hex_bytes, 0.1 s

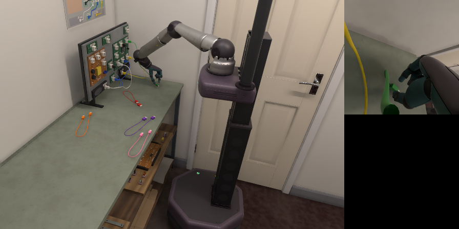R -60 784 1679, 21 95 -22, 78 -3 62, 12, tips 15 28 125, 15 66 125, 7 43 74, -10 40 66, -22 39 60. Base. Camera 1667, 4 53 85, 100 -7 0

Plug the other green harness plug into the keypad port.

80D7FC834800800800E4080182E8068017DC7FF800800800800800800800800800800800800
